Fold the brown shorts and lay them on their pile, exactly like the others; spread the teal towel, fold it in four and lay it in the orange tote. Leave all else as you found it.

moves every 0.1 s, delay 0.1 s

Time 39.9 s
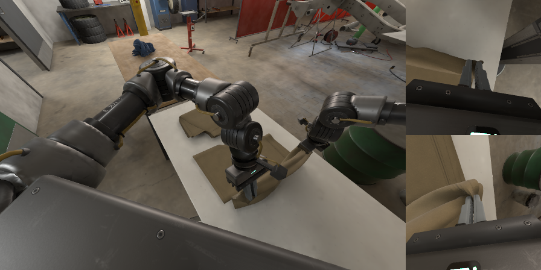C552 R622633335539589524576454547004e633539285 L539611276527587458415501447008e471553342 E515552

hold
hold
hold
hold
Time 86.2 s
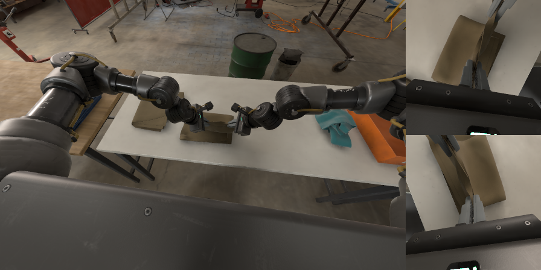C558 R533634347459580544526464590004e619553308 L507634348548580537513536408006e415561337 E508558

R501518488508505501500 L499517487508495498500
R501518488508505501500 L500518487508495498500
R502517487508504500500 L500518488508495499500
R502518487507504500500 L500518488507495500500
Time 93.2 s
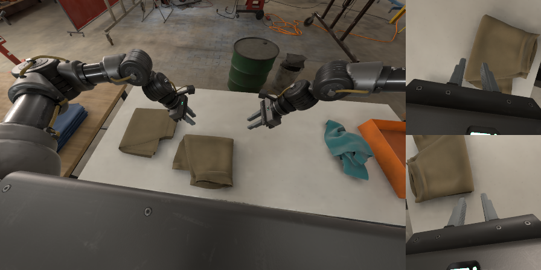C558 R552623340451586512512493599032e630533294 L491623345550586505497507400032e396560328 E508558

hold
hold
hold
hold
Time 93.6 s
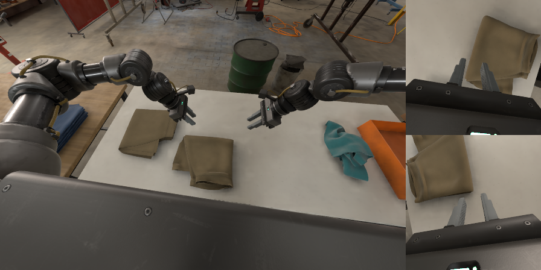C558 R552622341451586513512492599032e631534298 L491622346550586505497508400032e396560332 E508558

hold
hold
hold
R491500497498500497504 L499499497499501500504
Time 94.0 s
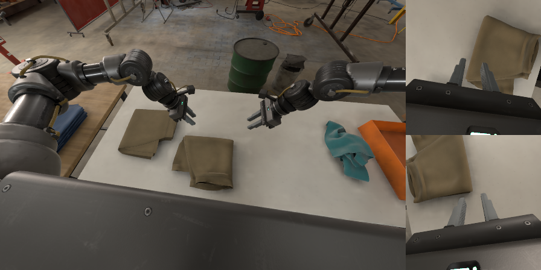C558 R552622340451586513512492599032e630534297 L491622346550586505497507400032e396560330 E508558

R482502498496499493512 L499501497496502500512
R471506498493498489500 L497505497494504500500
R465509497491498486519 L496509496492505499509
R464513495490498485500 L496512494491505499500
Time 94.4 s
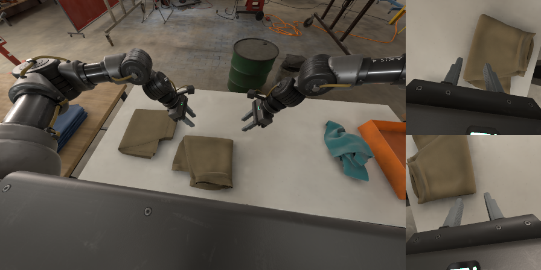C558 R544624340460591506510498600050e621531304 L490623344550586498494502400050e396560331 E508558

R469516495490497484508 L497514494491505499508
R477519495490497484500 L498517494492505500500
R483521496490497484508 L499520495492505500507
R488524496490498484500 L499523496491505500500
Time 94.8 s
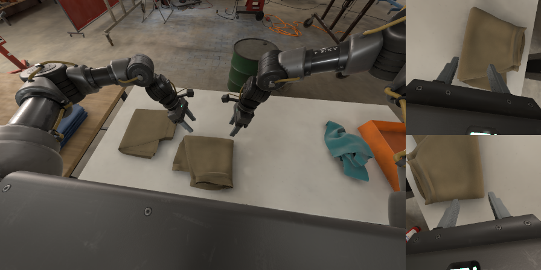C558 R533630338481598491507510599066e596530317 L490629342551585485487490401066e397563331 E508558

R493525497491498485500 L499525497492505500500
R497529498494499490500 L499529498495504500500
R500534499 L500534499498502500500
R502534499499500499500 L500533499499500500500
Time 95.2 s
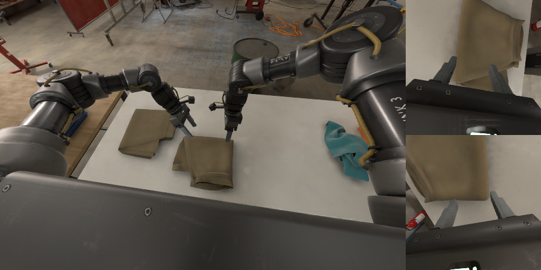C558 R530641337498598480507520598068e576535322 L489640341550583473480481404067e401569331 E508558

R502527500 L501527500
R500515500 L500515500
hold
L500500499
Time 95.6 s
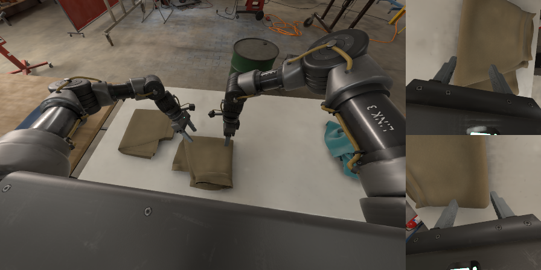C558 R530651336498598480507520598068e573544323 L489649341550582473481480404067e403575330 E508558

hold
hold
hold
R500503502 L500502502
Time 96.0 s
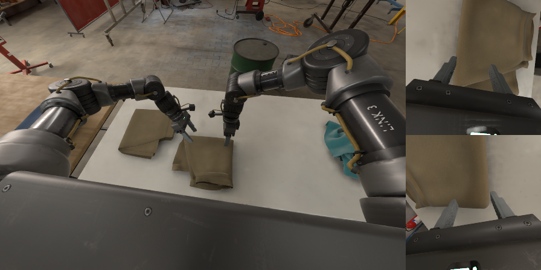C558 R530651337498598480507520598068e573544323 L489650341550582473481480404067e403575330 E508558

R500506504 L501506504
R501510505 L502510505
R501513505e499515502 L502513506
R501515504e502522500 L501515504
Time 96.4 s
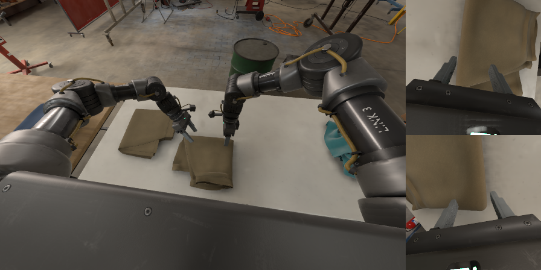C558 R531654338498598480507520598068e572546323 L489652343550582473481480404067e404576331 E508558

R501516502 L501516501
R501516500 L500516500
R500516499 L500516500
R499513500 L499513500
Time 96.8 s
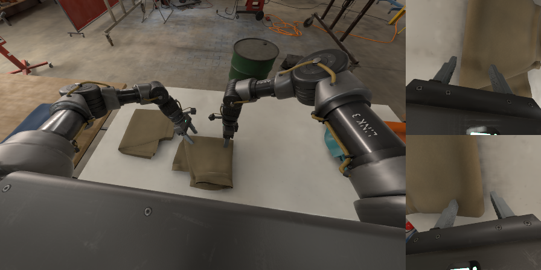C558 R531660339498598480507520598068e572553323 L490659343550582473481480404067e406579330 E508558

R499510500 L500509499
R500505500 L500505500
hold
hold
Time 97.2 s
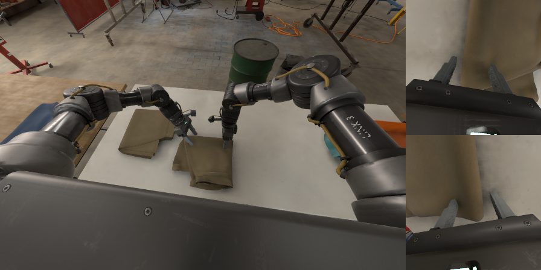C558 R531663339499598481507519598068e571556324 L490662344550582473481481404067e407581330 E508558

R501502499500500500490 L500502499500500500491
R500503497 L500502497
R500502495499500500483 L499502495500500500484
R500502493498500500500 L499501494498501501500
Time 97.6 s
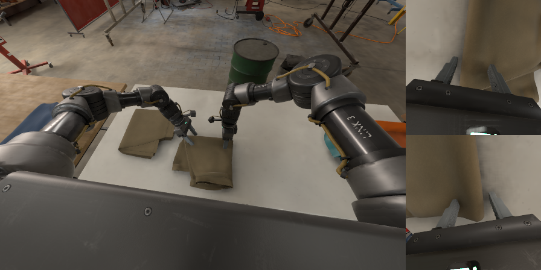C558 R531663339499598481507519598055e572556323 L490662343550582474481481404056e407581330 E508558

R500501493497500500495 L500500494497501501494
R500501494496500501500 L500500495496502501500
R500501496496500501495 L500500496497502500496
R500501496496500500500 L500501496497502500500
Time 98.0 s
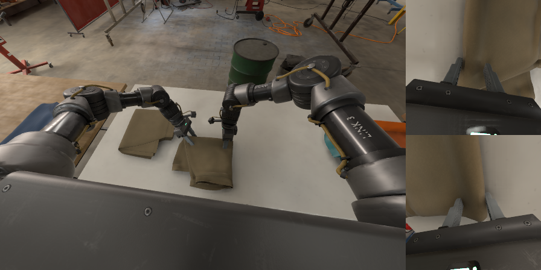C558 R530663337498598478507522597041e572556323 L489662341549582470479478405041e407581330 E508558

R500501496497500500496 L499500496497502500496
R500501495496500500500 L499501496496502500500
R500501496496500501496 L500500497497502501496
R500501496496500500500 L500501497497502501500
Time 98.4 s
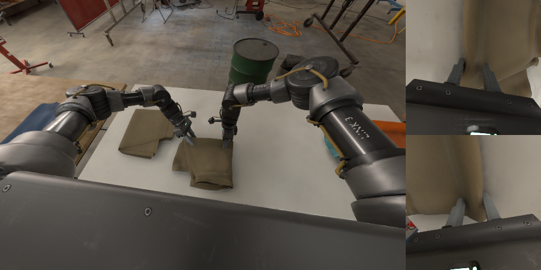C558 R530663336498597475507526596037e571557323 L489662340549581466477474406037e409581330 E508558

R500501497497500500495 L500501497497502500495
R500501496497500500500 L500500498496502500500
R500501497497500500492 L500500498496502500492
R500501497496500500500 L500500498497503501500
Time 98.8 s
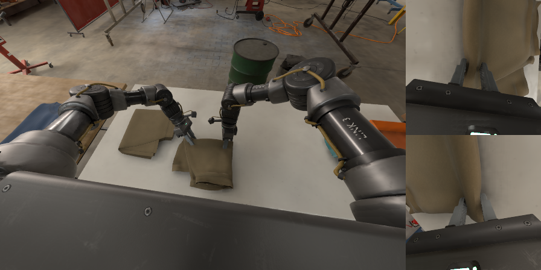C558 R530663335498595470507530595023e570558323 L489662339547579460474469408022e411581331 E508558

R501501498496500500493 L500500498497502501493
R501501499497500500500 L500500498497502500500
R501501499498500500500 L500501498497502500500
hold
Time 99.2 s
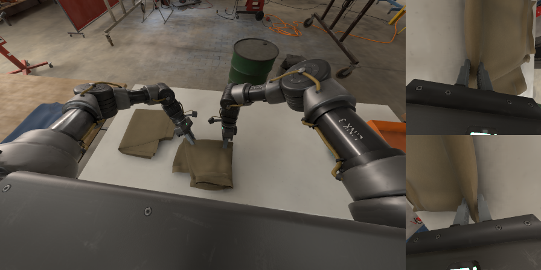C558 R530663334497594465507535593017e568559323 L489662338546577456472465411015e414581333 E508558

R500501500499500500500
hold
hold
hold
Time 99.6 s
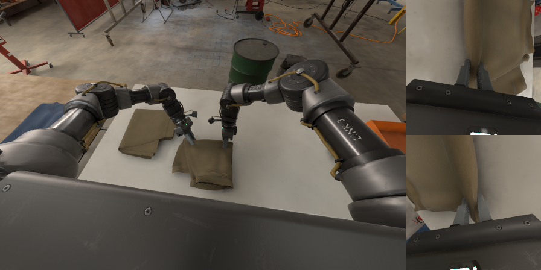C558 R530663334497593464507536593017e567559323 L489662338545577455471465411015e415580333 E508558

R501501500501500500491 L500501499500500500492
hold
hold
L499501500500500501497
R501502500500500499494 L500502500500500501494
